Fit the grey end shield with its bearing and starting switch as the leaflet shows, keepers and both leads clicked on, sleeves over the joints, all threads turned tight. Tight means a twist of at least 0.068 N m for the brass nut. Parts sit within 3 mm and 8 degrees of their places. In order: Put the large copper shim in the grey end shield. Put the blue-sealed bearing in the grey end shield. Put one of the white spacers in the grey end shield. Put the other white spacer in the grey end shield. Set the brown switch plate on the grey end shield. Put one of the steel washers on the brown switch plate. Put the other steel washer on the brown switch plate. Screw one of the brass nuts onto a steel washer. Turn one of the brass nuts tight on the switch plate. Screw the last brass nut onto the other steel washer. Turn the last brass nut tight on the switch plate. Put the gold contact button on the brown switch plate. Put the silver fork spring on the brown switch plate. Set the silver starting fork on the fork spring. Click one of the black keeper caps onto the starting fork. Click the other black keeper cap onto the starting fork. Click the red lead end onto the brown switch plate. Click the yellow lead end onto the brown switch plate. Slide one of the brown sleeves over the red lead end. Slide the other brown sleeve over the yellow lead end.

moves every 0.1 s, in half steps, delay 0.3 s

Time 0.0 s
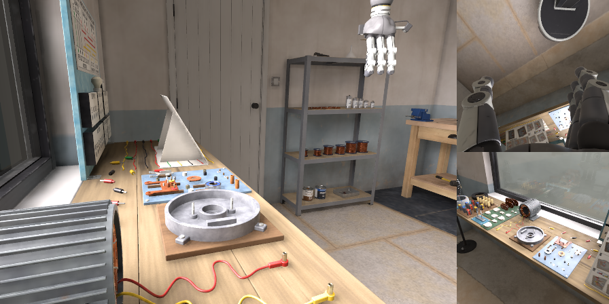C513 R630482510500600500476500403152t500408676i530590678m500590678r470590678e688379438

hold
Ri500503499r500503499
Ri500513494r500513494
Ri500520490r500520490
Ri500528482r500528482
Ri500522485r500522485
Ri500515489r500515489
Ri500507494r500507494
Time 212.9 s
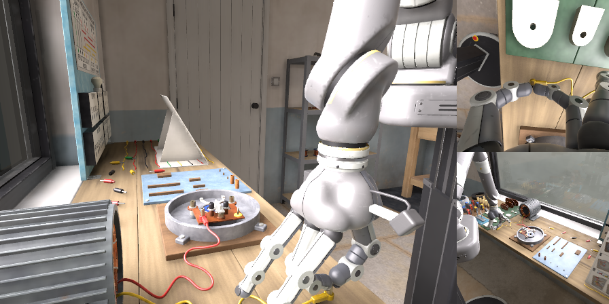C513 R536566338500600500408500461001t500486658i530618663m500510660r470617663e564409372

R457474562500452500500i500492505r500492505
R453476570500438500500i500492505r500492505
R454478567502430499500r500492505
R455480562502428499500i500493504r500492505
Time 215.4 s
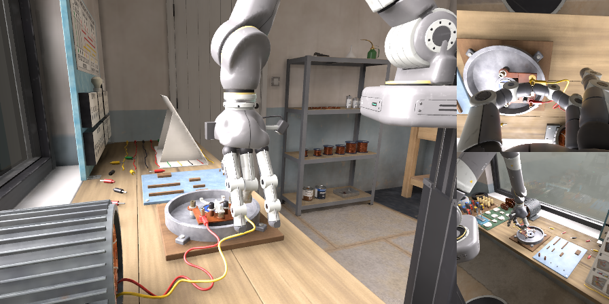C513 R505553381499600500529500404001t500486658i530599675m500510660r470597676e546402419

R500518500
R500520500
R501520502
R500516500
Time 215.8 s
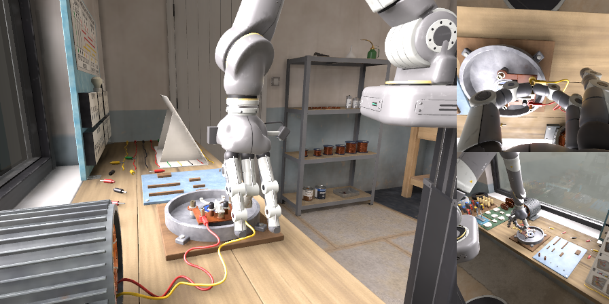C513 R505555381497600499529500404001t500486657i530599675m500510659r470597676e546403419

hold
R500506500
R500502500
R500498500
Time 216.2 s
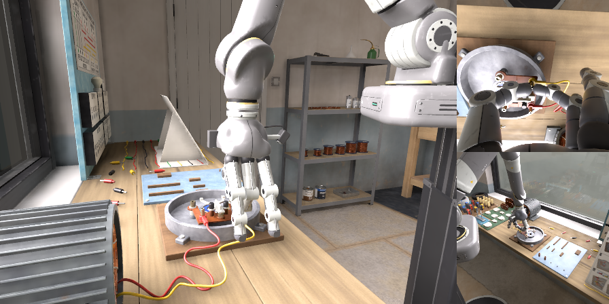C513 R505556382497600499529500404001t500486657i530599675m500510659r470597676e545403418

R500496500
R500496500
hold
hold
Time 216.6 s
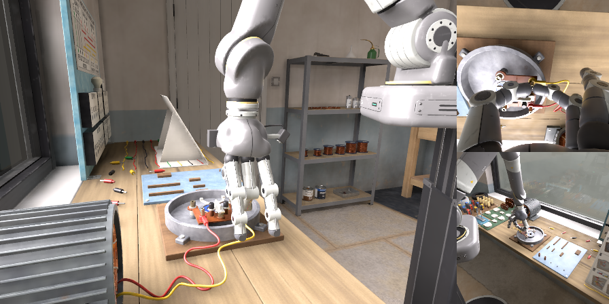C513 R505556381498600499529500404001t500486658i530599675m500510660r470597676e545403418

Rt500503499m500496498
Rt500500499m500500499
Rt500498500m500502500
Rt500497500m500503500
Rt500495500m500505500
Ri500513492m500505500r500513492
Ri500519488m500504500r500520488
Rt500499500i500520487r500520487
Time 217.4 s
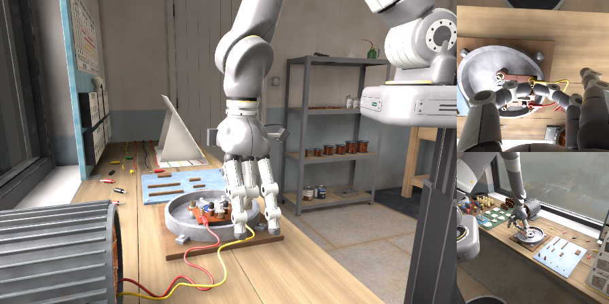C513 R505555381497600499529500404006t500483658i530599675m500512660r470597676e545403418

R501490502i500514489r500515489
R501472502500502500500i500508493
R501462519500508500500i500505495r500508493
R500468553500518500500i500504497r500505496
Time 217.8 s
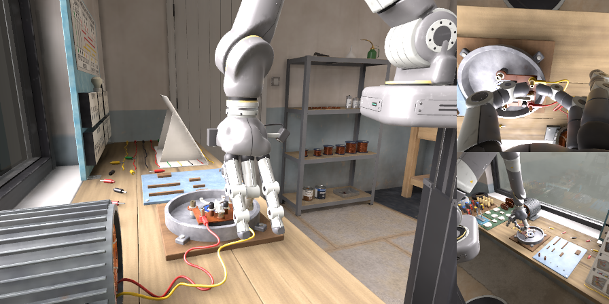C513 R505555381497600499529500404012t500481658i530617663m500516660r470617664e546402419

R497480589500528500500r500505496
R496494609501538497500r500503497
R497504615501544497500
R496506616499548498500r500502498
